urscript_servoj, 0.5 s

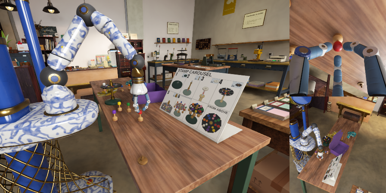R joints -21 30 -34 117 25 41 35, 461 -50 895, 0 0 -100, 44 -90 0, 27, tips 0 -22 146, 18 11 146, -19 11 146. Torso joints 532. Base. Camera 350 -720 1191, 20 93 -32, 98 -22 -4
servoj([-0.3683, 0.5182, -0.5954, 2.0400, 0.4442, 0.7102, 0.6094])
rq_move(207)
set_thumb([0.000, -0.022, 0.146])
set_index([0.018, 0.011, 0.146])
set_middle([-0.019, 0.011, 0.146])
set_torso([0.532])
set_base([0.000, 0.000, 0.0000])

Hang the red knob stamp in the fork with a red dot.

servoj([-0.3521, 0.5415, -0.5754, 2.0459, 0.4665, 0.6816, 0.5915])
rq_move(205)
set_thumb([0.000, -0.022, 0.147])
set_index([0.019, 0.011, 0.147])
set_middle([-0.019, 0.011, 0.147])
set_base([0.000, 0.000, -0.0001])
